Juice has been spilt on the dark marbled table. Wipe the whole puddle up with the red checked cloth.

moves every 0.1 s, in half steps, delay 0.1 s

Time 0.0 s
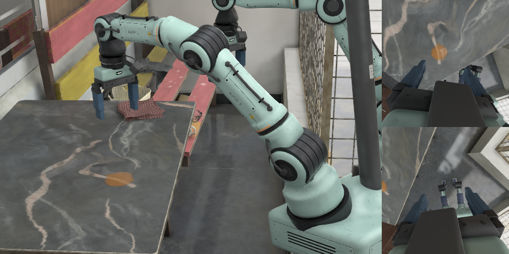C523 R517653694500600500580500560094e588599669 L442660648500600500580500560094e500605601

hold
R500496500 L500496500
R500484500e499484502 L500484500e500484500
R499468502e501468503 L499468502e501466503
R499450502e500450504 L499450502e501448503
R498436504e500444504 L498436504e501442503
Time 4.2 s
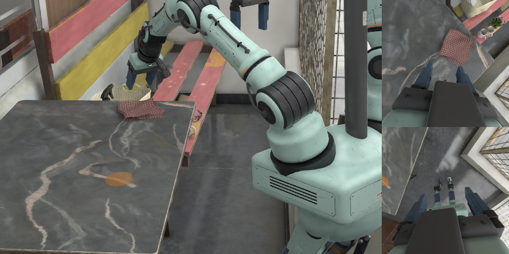C523 R535623707500600500580500560094e604560676 L450670735471582549585499553059e498593644

L496582611524504516500
L495586604525504517500
L490580582522504515500
L489566559517502510500
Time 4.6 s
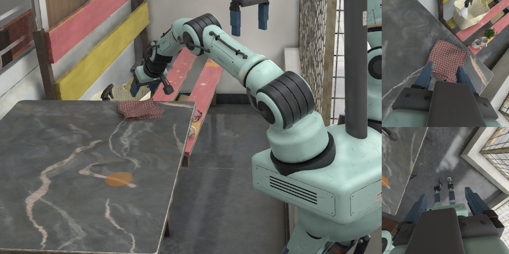C523 R535623707500600500580500560094e604560676 L450684754465572560586499551059e501613656

R500500500 L489540532510502507500
L491520514
hold
L500502500502500501500
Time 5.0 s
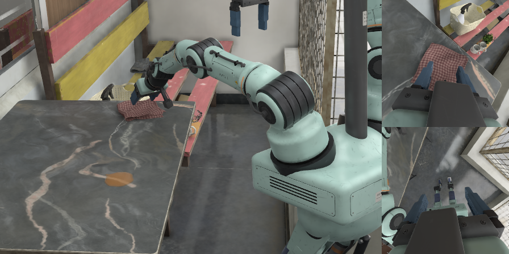C523 R535623707500600500580500560094e604560676 L448692761463566565587500550059e502628660

L500500500
hold
hold
L499520497498500499500
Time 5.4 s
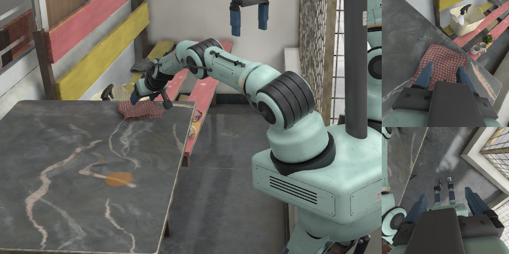C523 R535623707500600500580500560094e604560676 L448692761463565566587500550059e502628660

L500538496
L500550496496498498500
L499546497
L500536500
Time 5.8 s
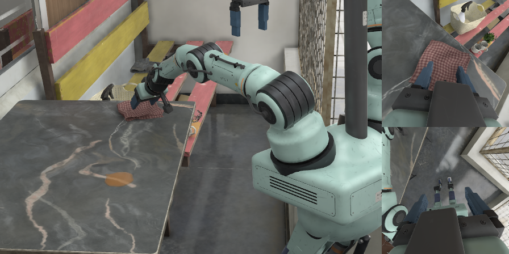C523 R535623707500600500580500560094e604560676 L448697761463566565587500550059e502631660

L500524500
L500512500500500500497
L501510498498500499496
L501510498498500499490
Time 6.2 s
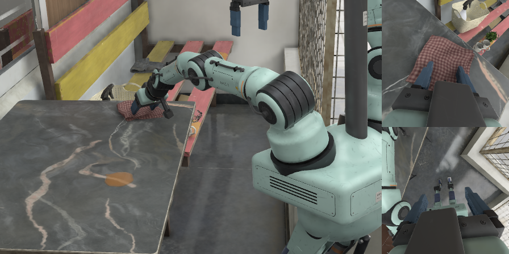C523 R535623707500600500580500560094e604560676 L448701761462566565586500550058e503636660

L501510498498500499503
hold
R499500502
hold
